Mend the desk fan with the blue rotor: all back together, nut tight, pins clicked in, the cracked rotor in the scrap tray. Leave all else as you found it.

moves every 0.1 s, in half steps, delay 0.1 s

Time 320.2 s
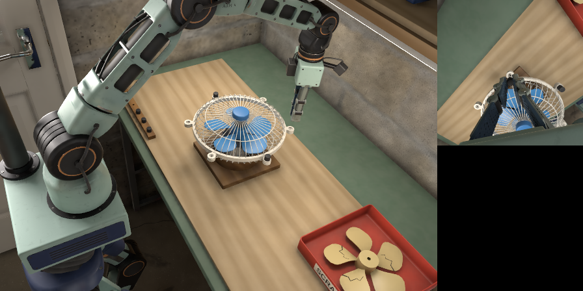C545 R558679466500600500495500400014e484581428

hold
hold
hold
R496506500
R494512500
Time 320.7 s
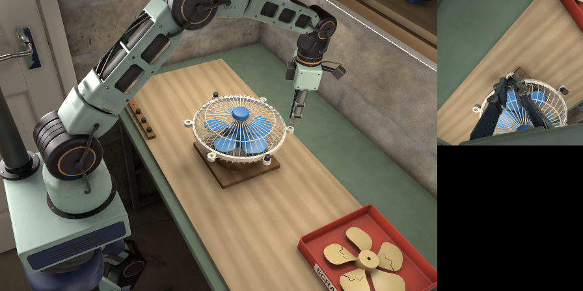C545 R558681466500600500495500400014e484582428

R496514500
R498514500
R500514500
R500512500
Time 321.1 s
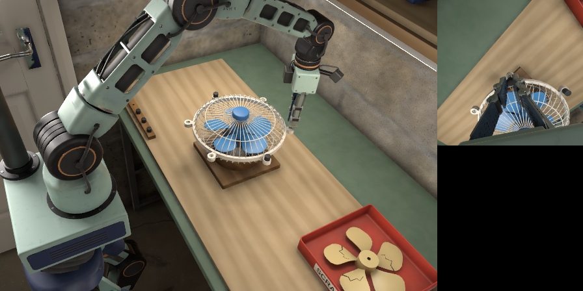C545 R557684466500600500495500400014e484582429

R500510500
R500510500
R500510500
R500510500
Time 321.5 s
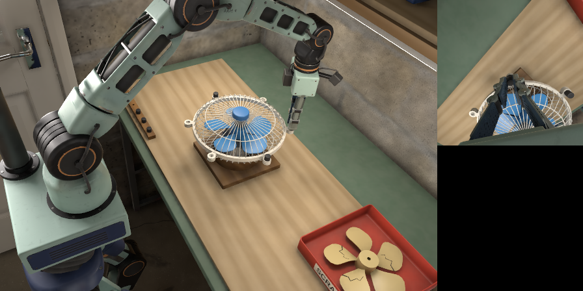C545 R558686466500600500495500400014e485583429

hold
hold
R500506500
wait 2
R500510500
R500514500
R500516500
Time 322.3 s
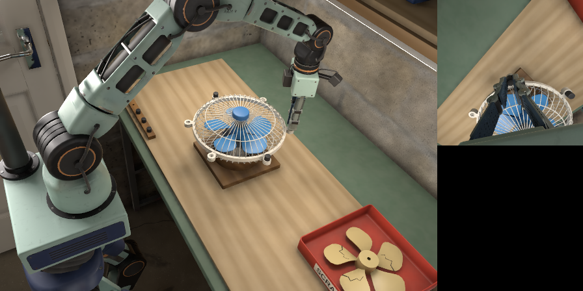C545 R558687466500600500495500400014e485583429

R500518500
R500522500
R500524500
R500520500
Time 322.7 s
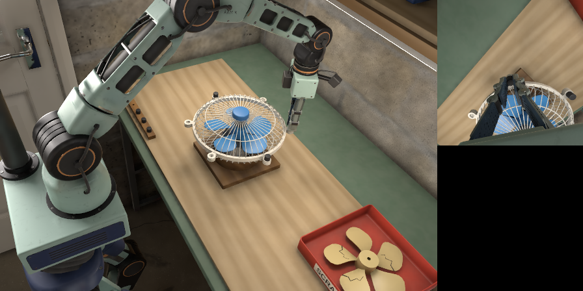C545 R558688466501600500495500400014e485584429

R500524500
hold
hold
R500518500
R500512500
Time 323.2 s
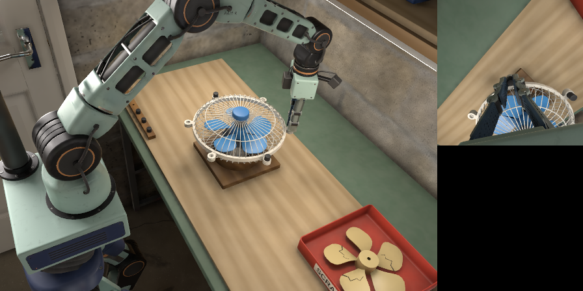C545 R558688466501600501495501400014e485584429

R500504500
R500498500
hold
hold
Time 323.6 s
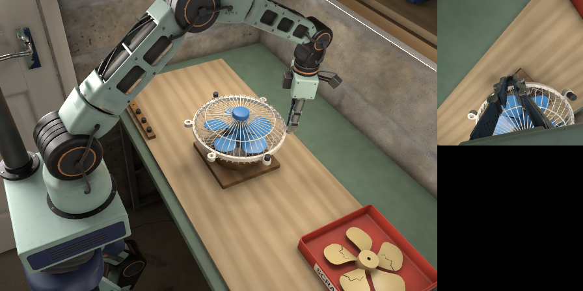C545 R558688466500600500495500400014e485583429

R500496500500500500516
hold
hold
hold
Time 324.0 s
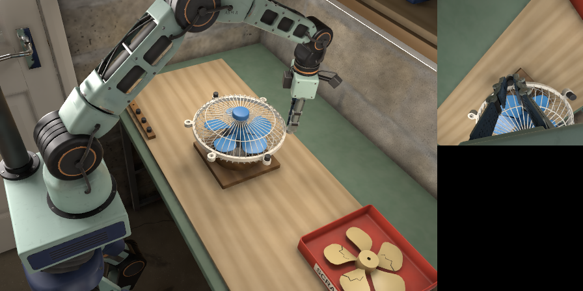C545 R558688466500600500495500400021e485583429

R500502500
hold
R500492500
R500474500
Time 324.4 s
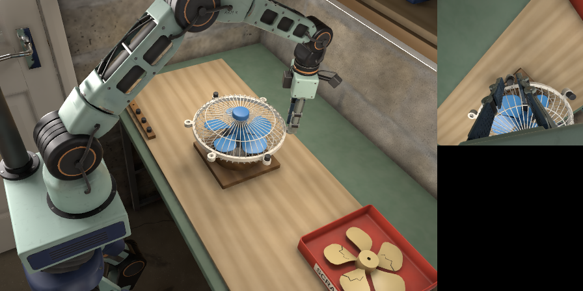C545 R557688466500600500495500400031e485583429

R498454500
R494438500
R476442508
R446460521
